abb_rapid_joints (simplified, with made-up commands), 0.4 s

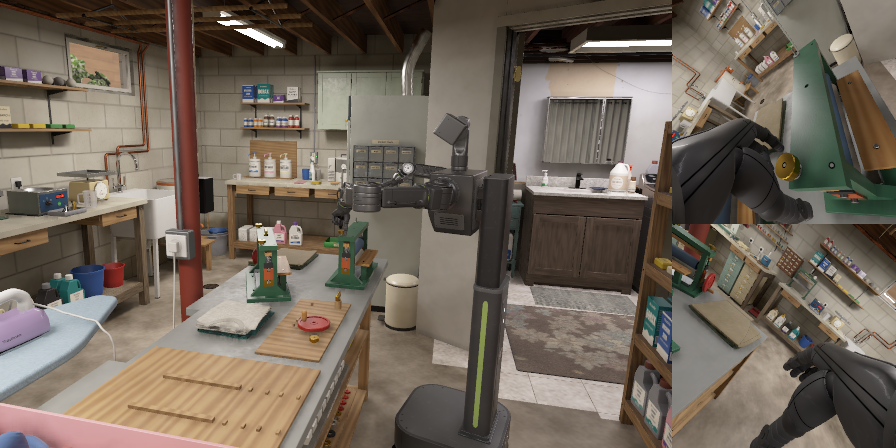R joints 85 82 -79 90 105 -51 -15, 543 -437 301, 14 13 -98, 93 32 17, 80, tips 13 -7 104, 17 86 105, 3 85 105, -11 86 102, -23 85 87. L joints 96 64 -98 122 78 -51 16, 474 170 245, 3 3 -100, -70 72 0, 43, tips 13 -3 104, 13 -79 105, 5 -37 59, -8 -33 52, -18 -33 47. Torso joints 771. Base. Camera -394 1860 667, 46 -86 -20, -88 -47 2
T_ROB_R: MoveAbsJ [84.6,82.4,-79.1,89.9,104.9,-50.6,-15.5], v10, fine, tool0;
T_ROB_R: g_MoveTo 80.2;
T_ROB_R: Set_thumb [12.6,-7.1,104.3];
T_ROB_R: Set_index [17.4,86.1,105.0];
T_ROB_R: Set_middle [3.3,85.3,105.2];
T_ROB_R: Set_ring [-11.0,86.4,102.0];
T_ROB_R: Set_little [-23.4,84.9,87.0];
T_ROB_L: MoveAbsJ [95.6,64.2,-98.1,122.3,78.4,-50.7,16.1], v10, fine, tool0;
T_ROB_L: g_MoveTo 42.5;
T_ROB_L: Set_thumb [12.9,-2.8,104.3];
T_ROB_L: Set_index [13.5,-78.8,104.6];
T_ROB_L: Set_middle [5.5,-37.0,59.2];
T_ROB_L: Set_ring [-8.0,-33.4,52.5];
T_ROB_L: Set_little [-18.3,-33.2,46.5];
Set_torso [771.1];
Set_base [0.0,0.0,0.0];

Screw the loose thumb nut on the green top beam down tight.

T_ROB_R: g_MoveTo 80.6;
T_ROB_R: Set_thumb [12.7,-7.7,104.4];
T_ROB_R: Set_middle [3.3,85.8,105.1];
T_ROB_R: Set_ring [-11.0,86.6,102.0];
T_ROB_L: MoveAbsJ [95.3,65.7,-97.7,122.3,81.2,-50.1,14.2], v20, fine, tool0;
T_ROB_L: g_MoveTo 42.4;
T_ROB_L: Set_thumb [12.9,-2.1,104.2];
T_ROB_L: Set_index [13.2,-77.2,105.0];
T_ROB_L: Set_middle [5.5,-36.9,61.4];
T_ROB_L: Set_ring [-8.0,-33.4,55.6];
T_ROB_L: Set_little [-17.3,-33.1,50.1];
